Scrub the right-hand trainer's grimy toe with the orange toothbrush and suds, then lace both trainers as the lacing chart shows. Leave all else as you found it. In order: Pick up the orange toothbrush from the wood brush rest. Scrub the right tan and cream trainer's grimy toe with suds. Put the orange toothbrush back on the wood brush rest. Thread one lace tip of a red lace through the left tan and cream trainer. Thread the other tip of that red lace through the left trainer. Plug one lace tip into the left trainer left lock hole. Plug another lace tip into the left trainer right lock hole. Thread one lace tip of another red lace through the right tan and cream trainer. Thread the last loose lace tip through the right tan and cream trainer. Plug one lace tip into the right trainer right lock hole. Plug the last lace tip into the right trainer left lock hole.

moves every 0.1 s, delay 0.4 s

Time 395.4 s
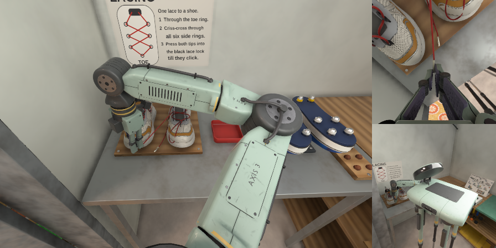C542 R462600339499600503578503437005e548555315 E483541

R485510471499498501500
R485510472499498501500
R485510472499498500500e484498508
R485510471499498500500e481494507
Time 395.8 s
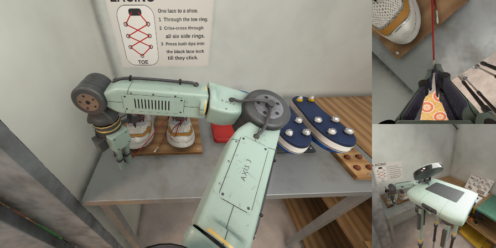C542 R454605324500600501581500442005e543554318 E483541

R485510471e480495507
R486509473500499500500e479499508
R485509472500498500500e477499509
R488509476500497500500
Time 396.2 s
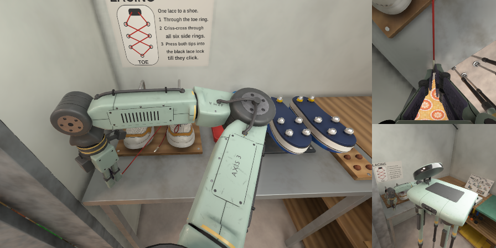C542 R448609314500600500583500444005e537554321 E483541

R501505501500494500500
R513501528499491501500
R520498542499489501500
R522498544500488500500e530510489
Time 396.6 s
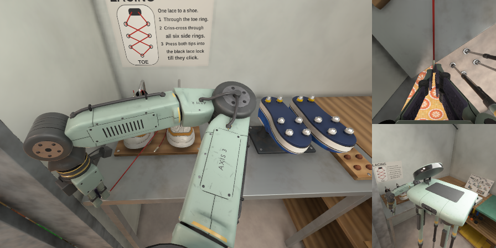C542 R442613301500600500584500446005e528553325 E483541

R521498543501489499500
R521499542501489499500
R519500536501489500500
R515502526501490500500
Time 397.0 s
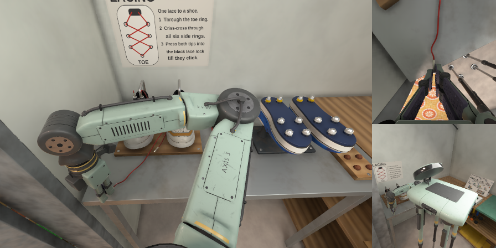C542 R444615305500600499589500455005e534558324 E483541

R506505504
R499508485e500500500
R495510477e497499502
R495511480e497503503
